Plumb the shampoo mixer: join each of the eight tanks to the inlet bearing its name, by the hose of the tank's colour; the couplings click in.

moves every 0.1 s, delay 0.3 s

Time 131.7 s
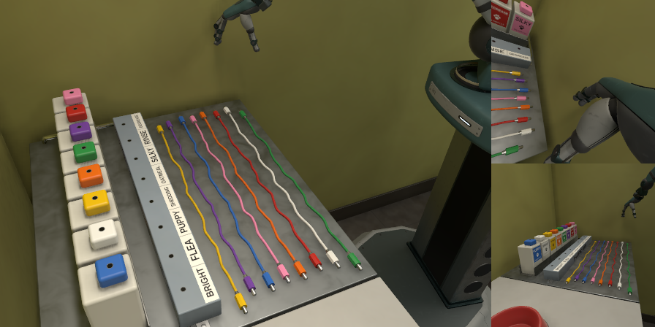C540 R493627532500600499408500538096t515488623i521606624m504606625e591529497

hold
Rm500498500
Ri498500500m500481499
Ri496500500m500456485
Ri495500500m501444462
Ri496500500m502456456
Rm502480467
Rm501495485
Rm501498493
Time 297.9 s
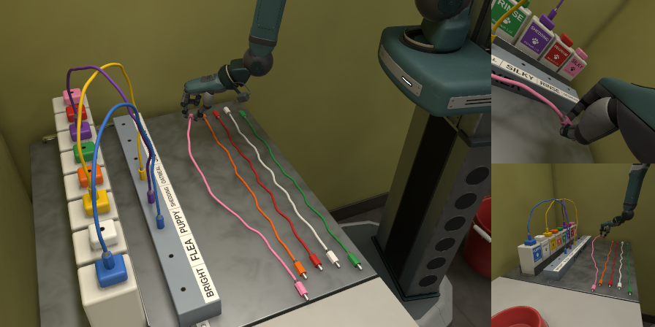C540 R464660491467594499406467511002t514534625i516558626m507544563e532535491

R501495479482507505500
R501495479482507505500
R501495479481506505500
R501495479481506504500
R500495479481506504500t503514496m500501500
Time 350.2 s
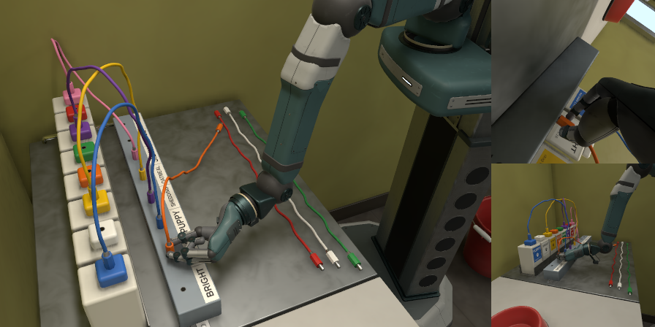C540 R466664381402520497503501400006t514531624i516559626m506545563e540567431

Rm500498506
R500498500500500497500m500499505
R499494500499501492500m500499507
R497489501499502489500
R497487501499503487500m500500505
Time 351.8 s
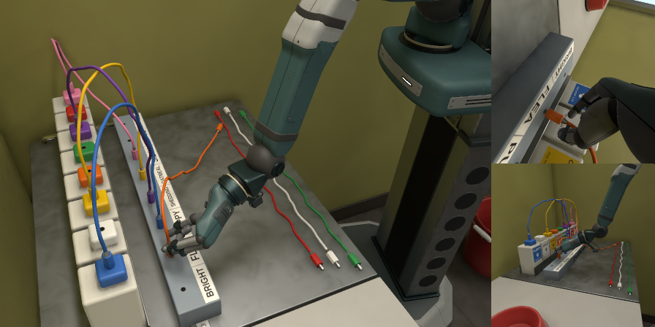C540 R465658382412547503497500400011t515528624i515565625m507543574e542552434

Rt500504500i500495500
Rt500504500i501494500
Rt500504500i501494500
Rt500504500
R501500500t500504500i500499499
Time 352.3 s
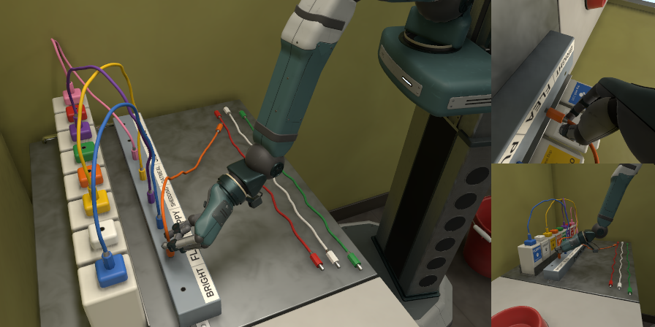C540 R465659382412547503496499400000t515534624i516557626m507543574e542552434

R501501499t500505500
R500503499t500506498i501491497
R500504500t502516494i503481493m500500497
R500504500501500499500t503526489i505473487
Rt504529488i506471486m500500497
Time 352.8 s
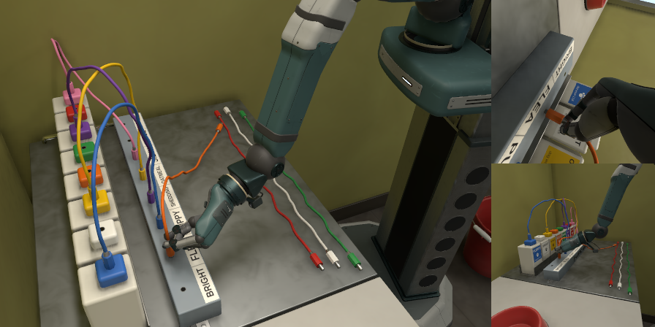C540 R465659382412547503496499400000t515536625i516554626m507543574e542552434

R501504501t504528488m500500497
R501504501500500500500m500500497
Rm500500497
Rm500500497
Rm500500497
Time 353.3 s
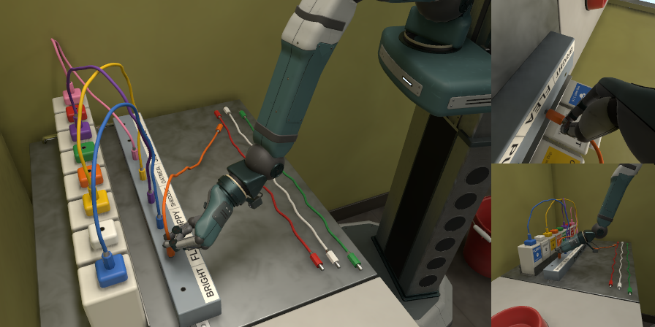C540 R465659382412547503496500400000t514537625i517551625m507544570e542552434

Rm500500497
Rm500500497
hold
Rm500501498
hold
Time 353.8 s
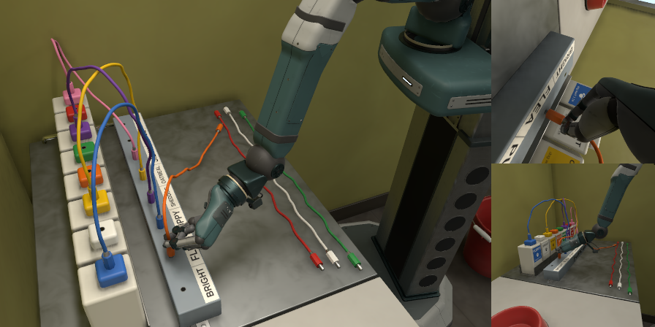C540 R465659382412547503496499400000t514537625i517551625m507544566e542553434

R500504500
R500505499m500501499
R500507498
R500509499
R500512501
R500515501
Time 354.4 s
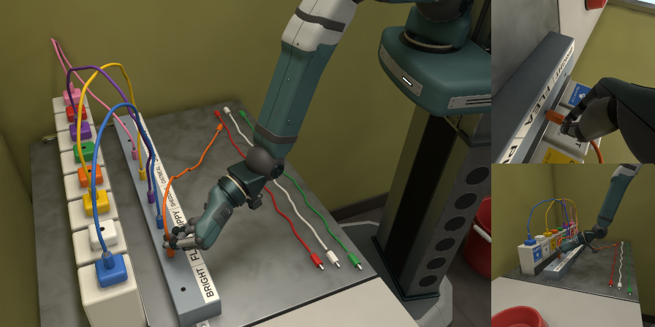C540 R465659381412547503497499400000t514537625i517551625m507545563e542553434

R501518501
R501517501
R501521501
R501524501
R502526501
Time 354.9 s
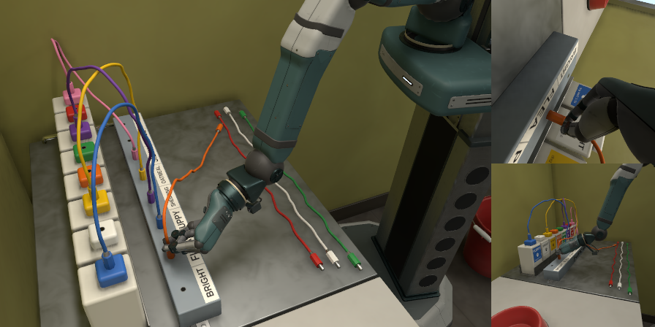C540 R464661381411546502497498400000t514537625i517551625m507545563e541555433

R502526501
R502520502
R502507502
R502498502
R502498502
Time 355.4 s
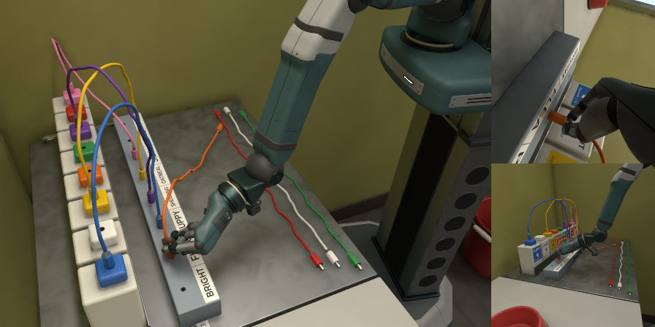C540 R464662381410544502497497400000t512537624i517550625m507545563e541557433

R502498502
hold
hold
hold
hold
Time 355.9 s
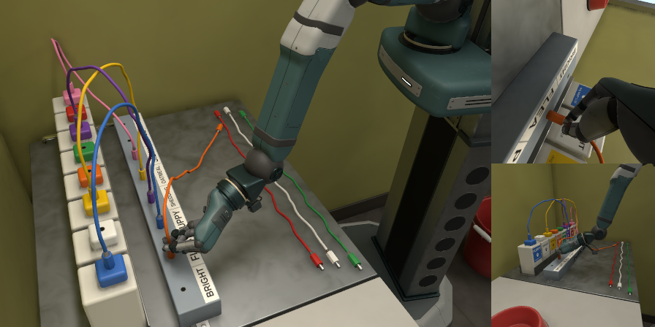C540 R464661381412547503497499400000t512537624i517550625m507545563e541554434

hold
hold
hold
R501498501t505523491i504478489m500499501
Rt504509496i501494496m500499505
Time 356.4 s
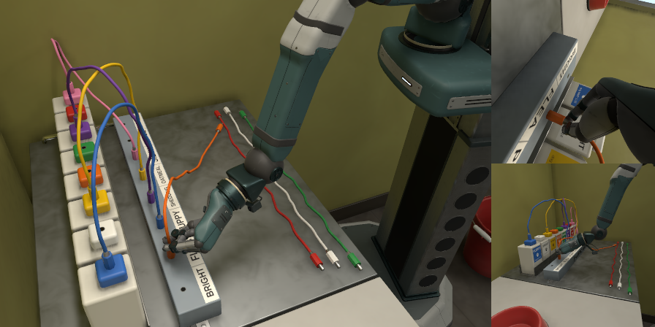C540 R464661381412547503497499400000t512538624i517550625m507545563e541554434

R501497501t503493500i499513501m500500508
R502496500t503488501i498516500m499499510
R509495500500499500500t501486501i498518500
R516495501t500491501i499510500
R523494507499499498500t500497500i500503500
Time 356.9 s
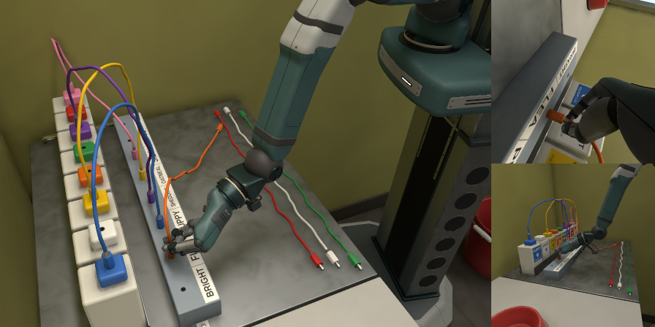C540 R464660381412547503496500400000t515536624i516555625m507544568e541554434

R528492515498501496500
R527492529496505492500
R521492541495509489500
R514493549494512488500
R509494551494513488500
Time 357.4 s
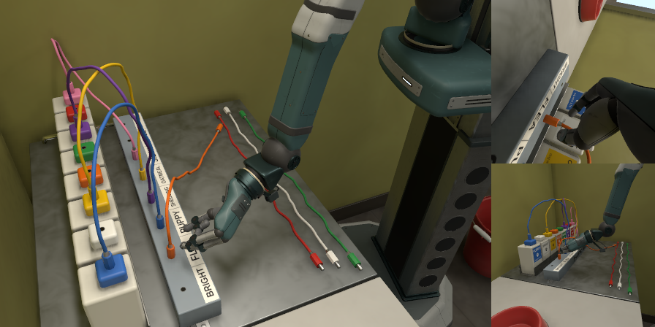C540 R475657385414551502497498400015t515526625i515568625m506543574e544547434

R506495550493514488500
R505496549493515489500
R505496548493515489500
R505496548494515489500
R504496547494515490500
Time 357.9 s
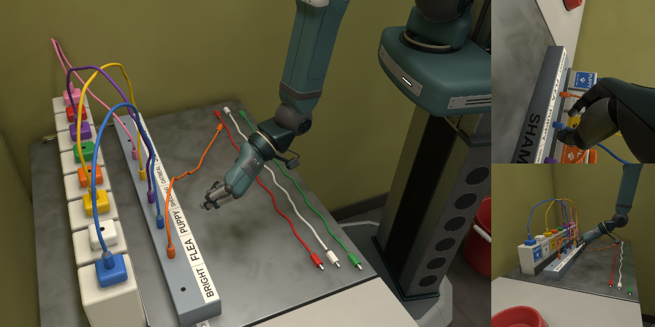C540 R482655409428568512474489404015t515526624i516568625m506543574e544535443

R504496546493516491500
R503497544493516491500
R502498543493516492500
R501499543493516492500
R500501542493516492500
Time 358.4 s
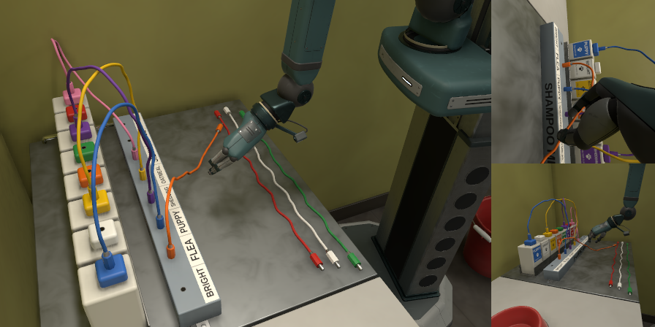C540 R485653432446582520447485416015t515526624i516567625m506543574e544527455

R498502541493516492500
R497503540493517493500
R496504539493517493500
R495505538493517494500
R494506538493516494500
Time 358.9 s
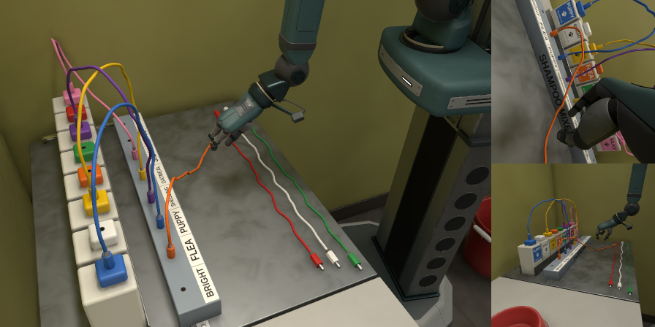C540 R486654453464591522424485437015t515526624i516567625m506543574e543523466

R494506538493517494500
R494506538493517495500
R494506538493517495500
R495507537493517495500
R494506537493517495500
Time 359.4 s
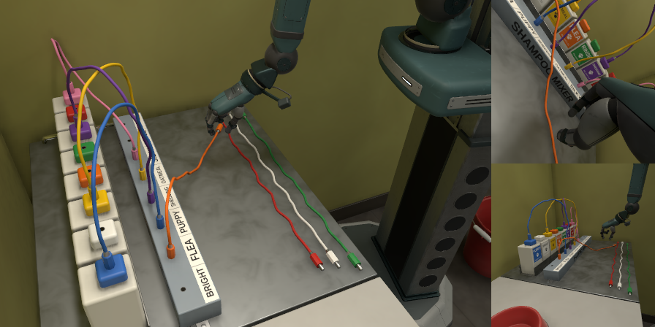C540 R484657471481597518407488464015t515526624i516568625m506543574e540523477

R495506538493517496500
R495507538493517496500
R495510538493517496500
R495513538493517496500
R496519534494515497500
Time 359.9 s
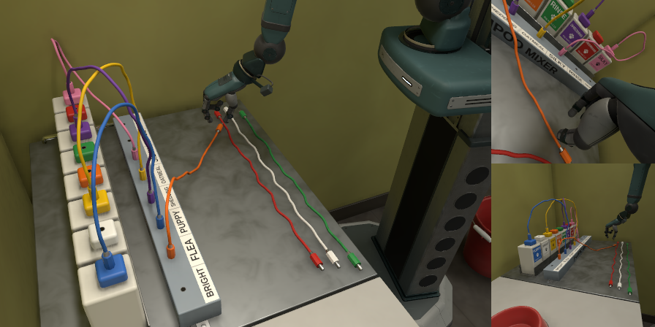C540 R482660489493599509400493495015t515526624i516568625m506543574e538524488

R497525528495512498500
R498526517497508499500
R500523508
R501514502
hold
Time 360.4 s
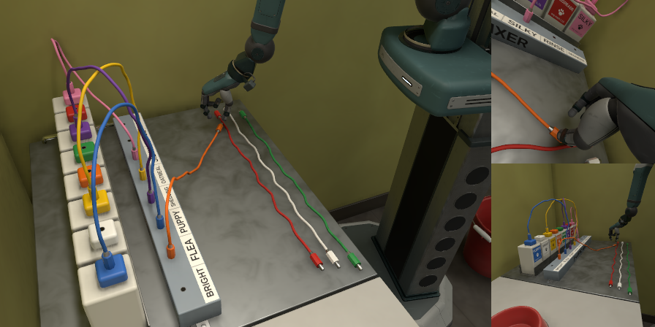C540 R480670505500600498402500521015t515526624i516568625m506543574e535531498

hold
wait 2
R499506500501499500500
R499513500501498500500
R499515500
R500512500
